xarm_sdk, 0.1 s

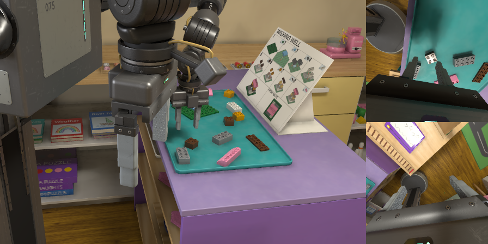R 451 -368 1150, 0 0 -100, 0 -100 0, 110. L 352 289 859, 0 0 -100, 85 52 0, 46. Base. Camera 610 -820 1437, -21 87 -45, 96 26 5
right.set_servo_cartesian([450.8, -367.9, 1150.2, 180.0, 0.0, 0.0])
right.set_gripper_position(850)
left.set_servo_cartesian([351.6, 289.3, 859.2, 179.9, -0.1, 121.4])
left.set_gripper_position(354)
base.move(0.0, 0.0, 0.0)

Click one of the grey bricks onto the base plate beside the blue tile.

right.set_servo_cartesian([450.8, -367.7, 1150.3, 180.0, 0.0, 0.0])
left.set_servo_cartesian([358.6, 238.4, 858.6, 180.0, 0.1, 117.9])
